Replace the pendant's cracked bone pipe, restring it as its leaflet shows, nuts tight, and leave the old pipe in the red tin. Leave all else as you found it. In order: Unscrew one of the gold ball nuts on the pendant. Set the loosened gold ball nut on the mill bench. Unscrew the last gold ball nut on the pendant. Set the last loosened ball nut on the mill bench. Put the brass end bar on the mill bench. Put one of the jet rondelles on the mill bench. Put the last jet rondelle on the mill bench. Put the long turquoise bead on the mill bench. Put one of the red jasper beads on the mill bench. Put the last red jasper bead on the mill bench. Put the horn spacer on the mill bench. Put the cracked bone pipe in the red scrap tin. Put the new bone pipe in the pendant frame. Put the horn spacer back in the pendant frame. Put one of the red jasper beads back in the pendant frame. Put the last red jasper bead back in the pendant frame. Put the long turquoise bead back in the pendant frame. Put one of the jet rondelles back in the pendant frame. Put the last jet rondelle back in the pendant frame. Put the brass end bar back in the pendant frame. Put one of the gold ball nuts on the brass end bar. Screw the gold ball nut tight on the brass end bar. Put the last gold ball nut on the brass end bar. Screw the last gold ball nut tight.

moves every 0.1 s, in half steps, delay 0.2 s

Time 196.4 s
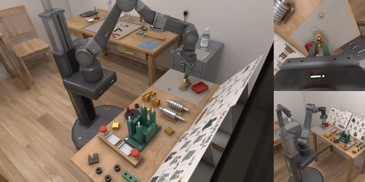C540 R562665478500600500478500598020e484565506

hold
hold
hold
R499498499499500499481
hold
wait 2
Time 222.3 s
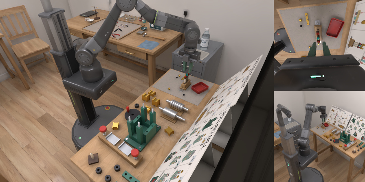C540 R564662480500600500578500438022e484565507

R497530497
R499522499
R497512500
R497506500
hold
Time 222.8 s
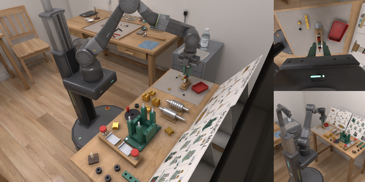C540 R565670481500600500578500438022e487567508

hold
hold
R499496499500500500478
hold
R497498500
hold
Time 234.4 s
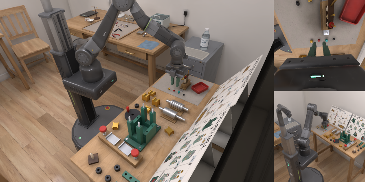C540 R546677470500600500578500438022e481562502

R551432527
R554462527
R550494523
R529520515
R509536505
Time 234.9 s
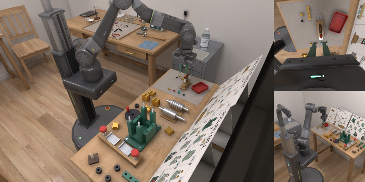C540 R559662477500600500578500438022e480561506

R497536500
R496528499
R497516500
R499510499
hold
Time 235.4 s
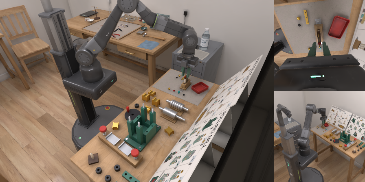C540 R562670478500600500578500438022e486566506

hold
hold
R497498500500500500478
hold
hold
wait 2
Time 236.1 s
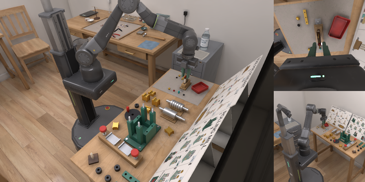C540 R562671478500600500578500438012e486567506

hold
R500496500
R500490500
R497482500
R497474500
R497468500
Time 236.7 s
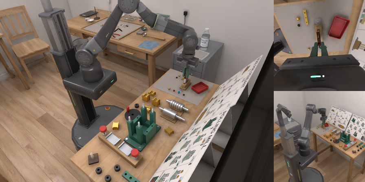C540 R562670478500600500578500438011e486566506

R497462500
R483466504
R458482514
R438510522
R428540527
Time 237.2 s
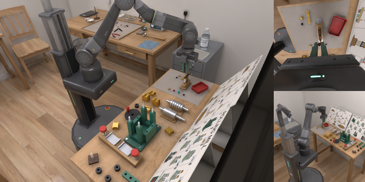C540 R558662479500600500578500438011e480561507

R431566527
R440580522
R455580514
R475570507
R488552505
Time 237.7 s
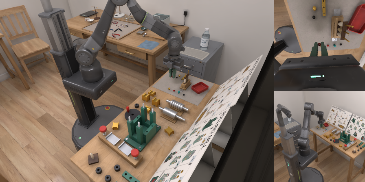C540 R542677485500600500578500438011e476558510

R493536502
R497522500
R499516499
R499512499
R497506500
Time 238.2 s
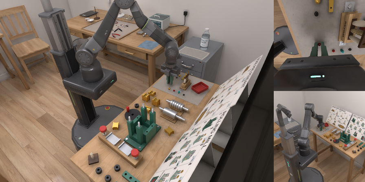C540 R540689486500600500578500438011e482562509

R499502501
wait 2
R499498499
hold
R499498499500500500511
hold
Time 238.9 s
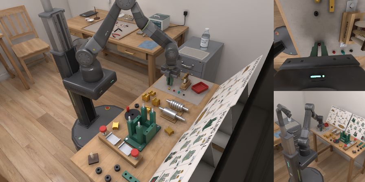C540 R540691486500600500578500438011e483563509

hold
hold
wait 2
R497496500
R497490500
R497482500
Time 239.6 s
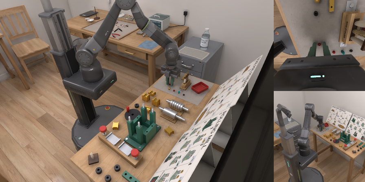C540 R540690486500600500578500438022e483563509

R497472500
R501460499
R507444498
R520430496
R536422492
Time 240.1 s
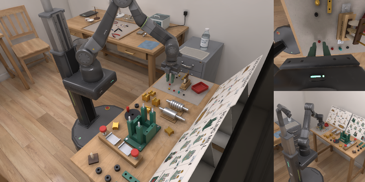C540 R541681486500600500578500438022e478559510

R555422490
R569430486
R574450486
R571476486
R553506488
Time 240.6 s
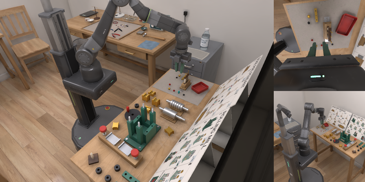C540 R555663483500600500578500438022e478559509

R524534494
R503544500500500497500
R497536500
R497526500
R499516499
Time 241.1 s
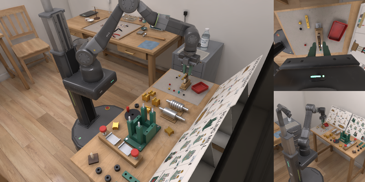C540 R564669481500600500578500438022e486567508

R497506500
R497502500
hold
hold
hold
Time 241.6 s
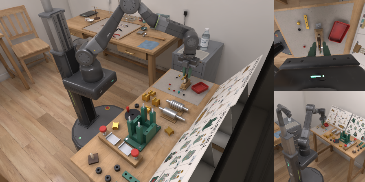C540 R564672481500600500578500438022e488568508

R497498500500500500478
hold
hold
hold
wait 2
R499496499
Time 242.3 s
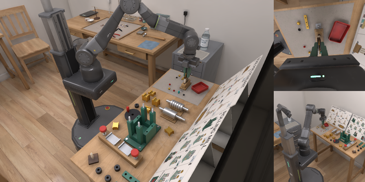C540 R564672481500600500578500438010e488568508

R499492499
R497486500
R497480500
R497474500
R499470499
R499468499
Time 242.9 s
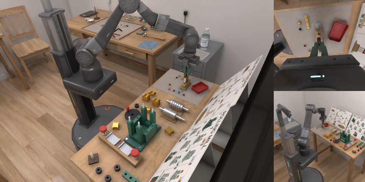C540 R564668481500600500578500438010e486567508

R499468499
R488474508
R469488523
R453514535
R443542543
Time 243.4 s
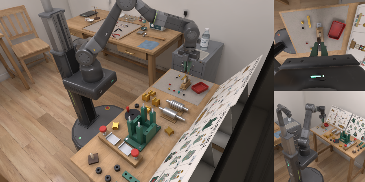C540 R562662484500600500578500438010e482563509

R445566544
R450576538
R462576528
R478568515
R489552506
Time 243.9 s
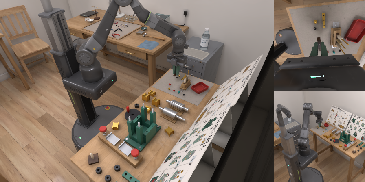C540 R549677493500600500578500438010e480560513

R493536502
R496522502
R497516500
R499512499
R499508499
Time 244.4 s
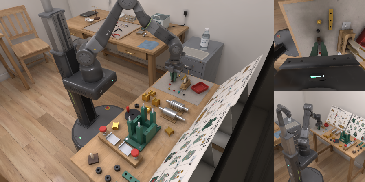C540 R547689495500600500578500438010e484564514

hold
hold
hold
R499498499500500500512
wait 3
R499498501
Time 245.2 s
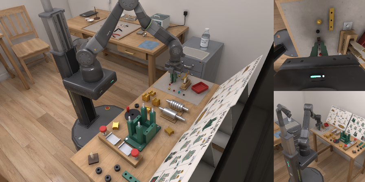C540 R547691495500600500578500438010e486566514

hold
R497496500
R499490499
R499480499
R497470500
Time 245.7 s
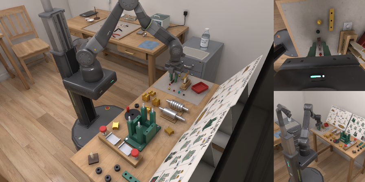C540 R547691495500600500578500438022e486565514

R499458499
R503444497
R511430488
R521420479
R535420470
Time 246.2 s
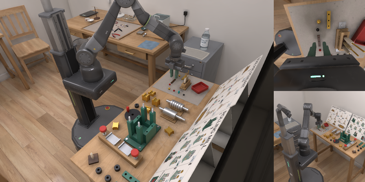C540 R548679494500600500578500438022e479560514

R546428460
R553448456
R554478454
R542512465
R519540485
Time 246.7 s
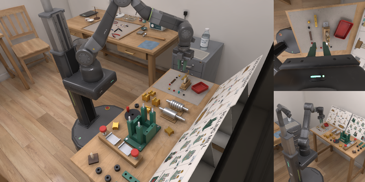C540 R560661485500600500578500438022e482563509

R503552497
R496552499
R496544499
R497534500
R497526500
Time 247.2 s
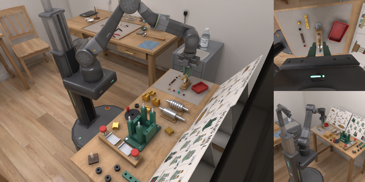C540 R564672481500600500578500438022e488568508

R497516500
R497506500
hold
hold
hold
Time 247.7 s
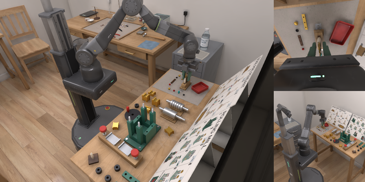C540 R564678481500600500578500438022e490570507

R500498500500500500497
hold
hold
hold
R497498500500500500497
hold
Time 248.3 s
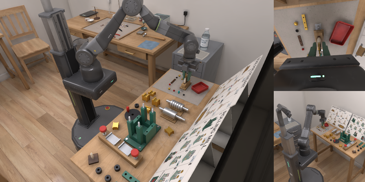C540 R565678481500600500578500438019e490571507

R497498500501500499497
hold
R497498497500500500497
R499498499
R499498499500500500497
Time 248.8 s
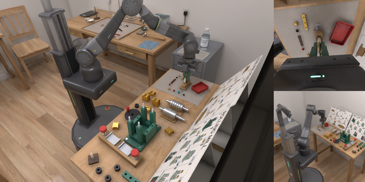C540 R564678481500600500578500438011e490570507

hold
R497494500
R497490500
R497482500
R497474500
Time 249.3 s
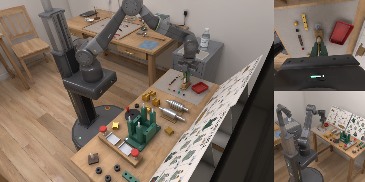C540 R564678481500600500578500438010e490570507

R497466500
R499458499
R499454499
R497452500
R497452500
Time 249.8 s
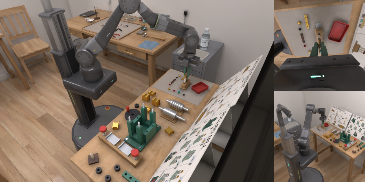C540 R564669481500600500578500438010e487568508

R499454501
R511464491493500505500
R533484478482500514500
R550512467476500521500
R559538464473500521500
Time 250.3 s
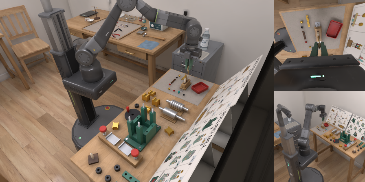C540 R568658479495600494578500438010e488568509

R555556466471500520500
R545564470471500520500
R530560476473500521500
R513550482473498521500
R504536490478498515500
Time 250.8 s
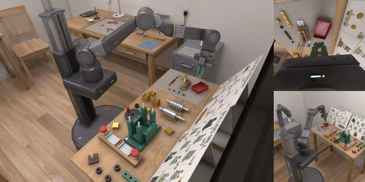C540 R581672470475592470578501438010e509598510

R498522496
R497512497
R496506499
R497504500
hold
